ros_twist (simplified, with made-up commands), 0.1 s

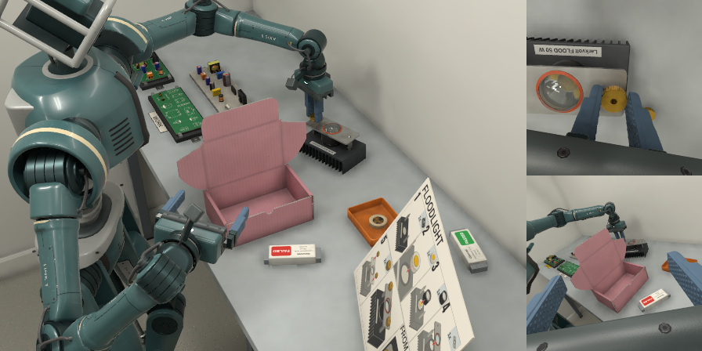R 349 -296 393, 23 97 -12, 96 -25 -12, 110. L 499 420 107, 0 -2 -100, -63 78 -2, 26. Base. Camera 584 -1323 1267, -11 78 -61, 99 8 -7

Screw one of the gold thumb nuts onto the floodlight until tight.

right_twist: {linear: {x: 0.000, y: 0.000, z: 0.000}, angular: {x: 0.00, y: 0.00, z: 0.00}}
right_gripper: {position: 0.110}
left_twist: {linear: {x: -0.004, y: 0.003, z: -0.001}, angular: {x: 0.02, y: -0.04, z: -1.96}}
left_gripper: {position: 0.000}
cmd_vel: {linear: {x: 0.000, y: 0.000}, angular: {z: 0.00}}
